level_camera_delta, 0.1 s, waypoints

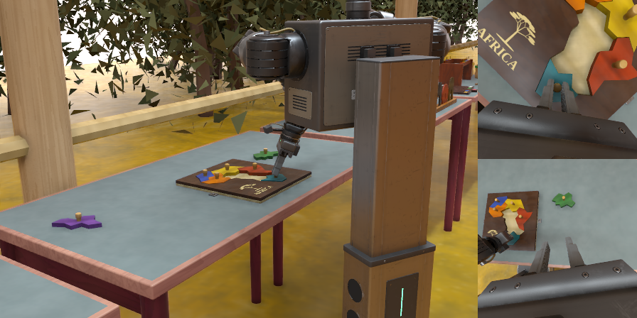R 319 261 1947, -49 85 20, 38 0 93, 32. L 115 513 1729, -37 93 0, 1 0 100, 15. Base. Camera 558, -1 26 97, 100 2 0

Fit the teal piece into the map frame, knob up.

R500500500500500500500 L500501499500501500517 B500500500
